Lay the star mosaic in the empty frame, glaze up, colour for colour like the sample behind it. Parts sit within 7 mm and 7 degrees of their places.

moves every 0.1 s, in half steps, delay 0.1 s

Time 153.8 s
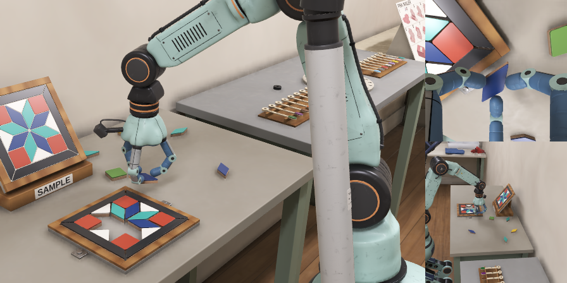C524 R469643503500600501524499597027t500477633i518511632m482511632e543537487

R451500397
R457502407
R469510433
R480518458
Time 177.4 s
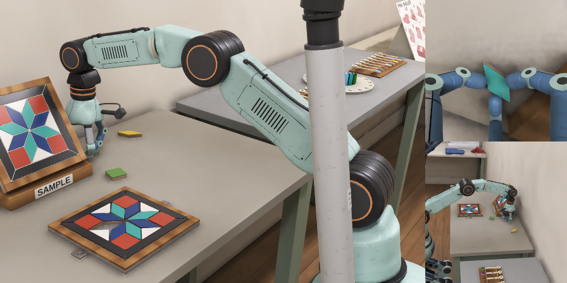C524 R430652553500600501443500418028t500478632i519511633m482509633e506575512

hold
R500498500
hold
R500496500
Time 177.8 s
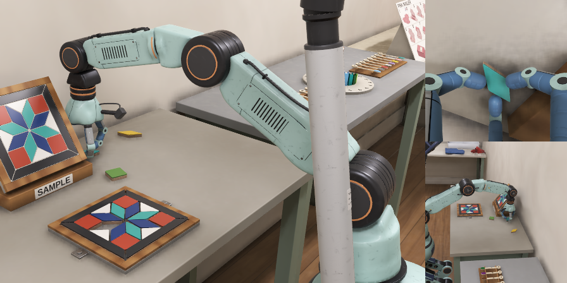C524 R430652553500600501443500418028t500477632i519511633m482509632e506575512

R500490500
R500484500
R507476495
R519466489
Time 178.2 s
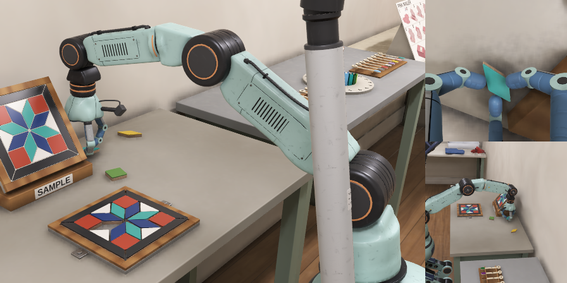C524 R430649553500600501443500418028t500477632i519511633m482509632e507574512

R542464474
R567474456499498498500i497498498
R582486440499496498500t500501500
R587496425498496501500
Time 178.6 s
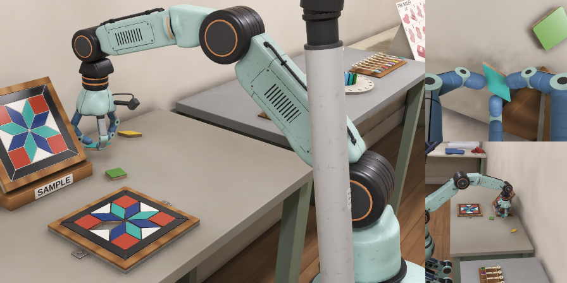C524 R446643542500600501445500417028t500477632i520510633m482509632e519557505

R585500413498496501500
R579500402499496498500
R564500395499496498500
R550502388499496498500
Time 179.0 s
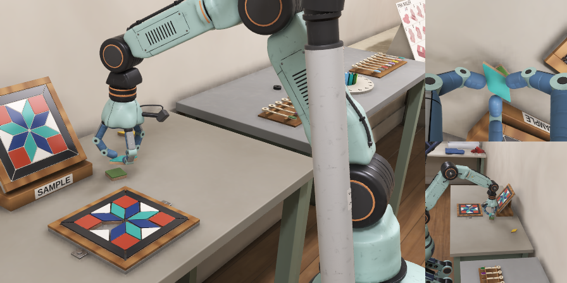C524 R460643523499600501447500415028t500477633i520510633m482509632e535542494

R533502383499496496500i496498497
R519502378499496496500m502501500
R502500378497496499500
R486500377497496499500
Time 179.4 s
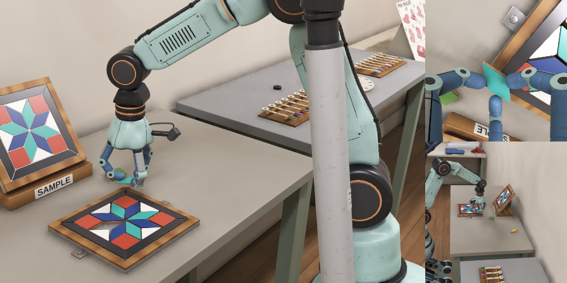C524 R465643498500600501450501414028t500477633i519510632m482510633e541537487

R475500381497496499500
R469502392497496499500i497498498m503500499
R470506413
R477514444498498501500
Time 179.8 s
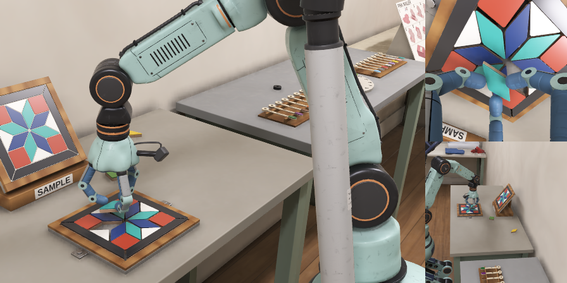C524 R460644474500600501452501412028t500477633i520510632m482510633e536539482

R487516471
R493508488
hold
hold
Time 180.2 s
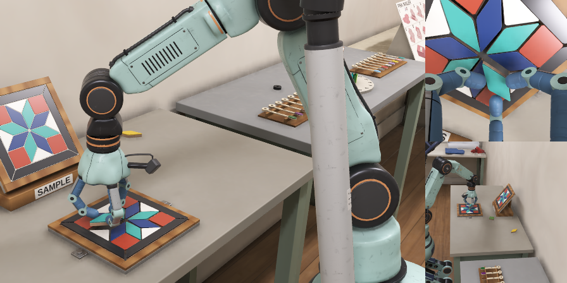C524 R458646470500600500452500412028t500477633i520510632m482510633e534540481

hold
R500504500500502500500
R498510501500504500500
R498512501
R500512500
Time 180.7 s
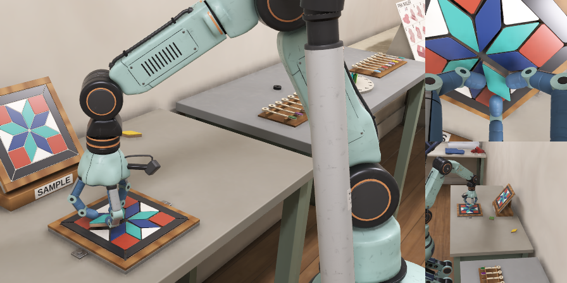C524 R458647471500600500451500413028t500477633i520510632m482510633e533540481

R500510500
R500508500
hold
hold
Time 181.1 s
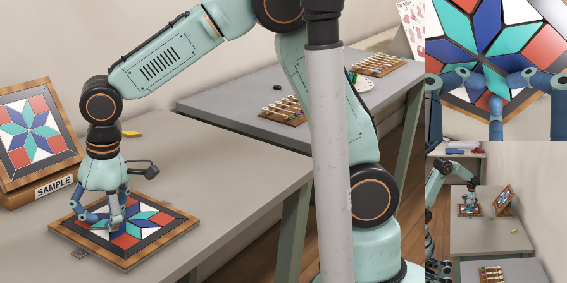C524 R458649470500600500451500413028t500477633i520510632m482510633e532541481

R500500500
hold
Ri497499499m501499499
Rt500501500i499500500m501500500
Rt500499500i501501500m499501500
Rt500496500i503502500m497502500
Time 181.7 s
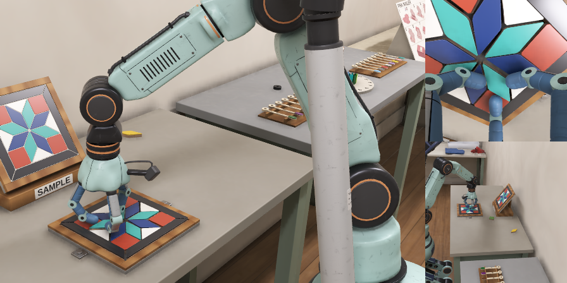C524 R458649470500600500451500413028t500477633i520511632m482510633e532541481

Rt500494500i505502500m495503500
Rt500496500i504502500m495503500
hold
hold
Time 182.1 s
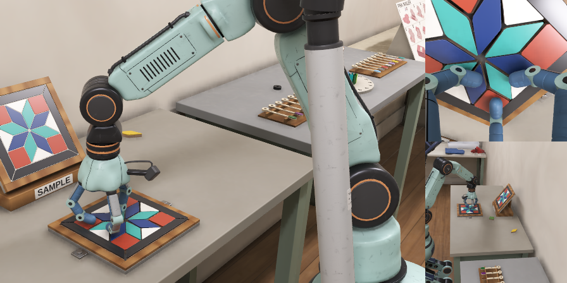C524 R458649470500600500451500413039t500472633i524513632m477513633e532541481

Ri500501500
R500492500
R499482498
R493470488
R487460475
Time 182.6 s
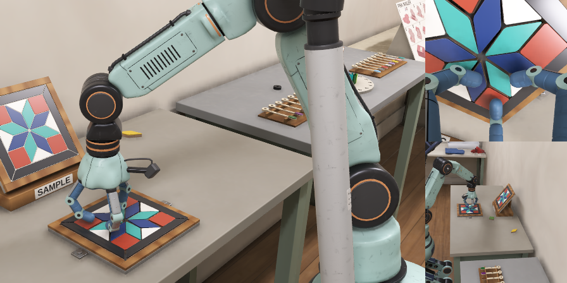C524 R457645469499600500451500413039t500472633i524514632m476513633e533540481

R475446450
R463434430
R458424422
R459416424
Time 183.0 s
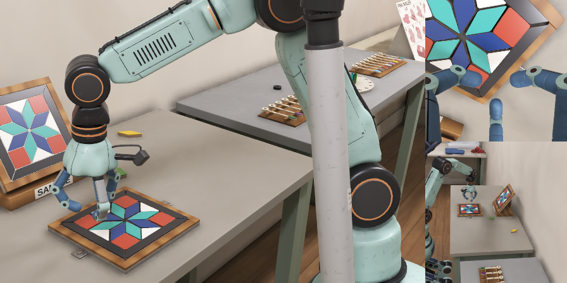C524 R452634458500600501451500413039t500472633i524514632m476513633e531541477

R470424441
R482444464
R492470484
hold
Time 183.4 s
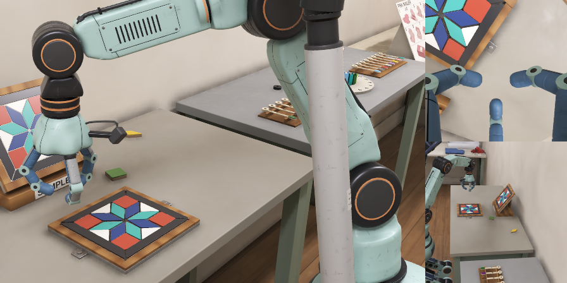C524 R446619447500600501451500413039t500472633i524514632m476513633e528543473

hold
hold
hold
hold
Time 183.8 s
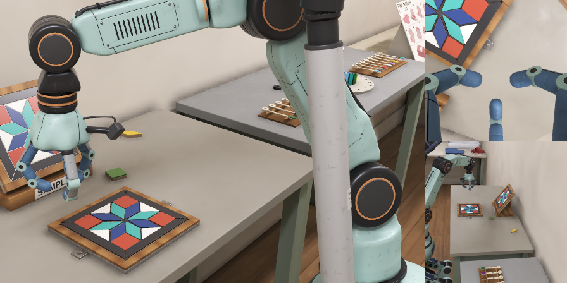C524 R446619447500600500451500413039t500472633i524514632m476513633e528543473

hold
hold
hold
hold
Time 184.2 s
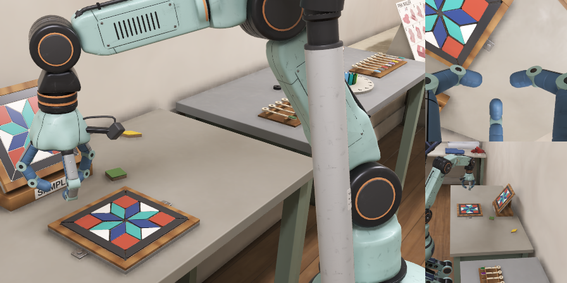C524 R446619447499600500451500413039t500472633i524514632m476513633e528543473

done
